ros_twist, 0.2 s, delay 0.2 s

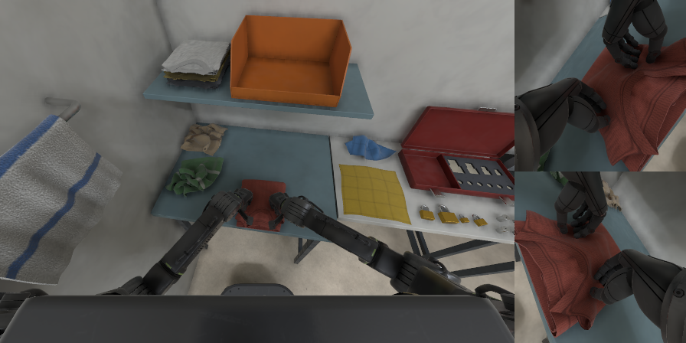R 422 -69 803, 0 0 -100, 93 37 0, 13, tips 13 27 104, 18 53 105, 3 53 105, -10 49 103, -23 50 92. L 438 42 803, 1 1 -100, -91 43 0, 12, tips 13 -27 103, 17 -52 105, 3 -53 105, -11 -47 102, -23 -49 92. Base. Head 0 54. Camera 125 0 1472, 58 0 -81, 0 -100 0

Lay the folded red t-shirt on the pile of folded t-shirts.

right_twist: {linear: {x: -0.040, y: 0.009, z: 0.000}, angular: {x: 0.00, y: 0.00, z: 0.00}}
right_gripper: {position: 0.014}
right_thumb: {thumb_x: 0.000, thumb_y: -0.006, thumb_z: 0.005}
right_index: {index_x: 0.000, index_y: 0.000, index_z: 0.000}
right_middle: {middle_x: 0.000, middle_y: 0.000, middle_z: 0.000}
right_ring: {ring_x: 0.000, ring_y: 0.000, ring_z: 0.000}
right_little: {little_x: 0.000, little_y: 0.000, little_z: 0.000}
left_twist: {linear: {x: -0.042, y: 0.004, z: 0.000}, angular: {x: 0.00, y: 0.00, z: 0.00}}
left_gripper: {position: 0.014}
left_thumb: {thumb_x: 0.000, thumb_y: 0.000, thumb_z: 0.000}
left_index: {index_x: 0.000, index_y: 0.000, index_z: 0.000}
left_middle: {middle_x: 0.000, middle_y: 0.000, middle_z: 0.000}
left_ring: {ring_x: 0.000, ring_y: 0.000, ring_z: 0.000}
left_little: {little_x: 0.000, little_y: 0.000, little_z: 0.000}
cmd_vel: {linear: {x: 0.000, y: 0.000}, angular: {z: 0.00}}
head: {pan: 0.00, tilt: 0.00}
